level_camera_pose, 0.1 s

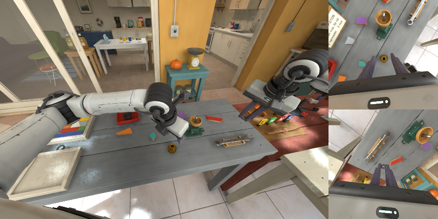R 353 342 338, 7 95 30, -68 -17 72, 16. L 44 399 276, 22 94 25, 75 0 -66, 56. Base. Head 13 42. Camera 504, 0 67 75, 100 0 0
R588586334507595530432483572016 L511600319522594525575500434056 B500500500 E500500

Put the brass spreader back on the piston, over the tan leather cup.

R588586335507595530432483572010 L509607317521595524576500435056
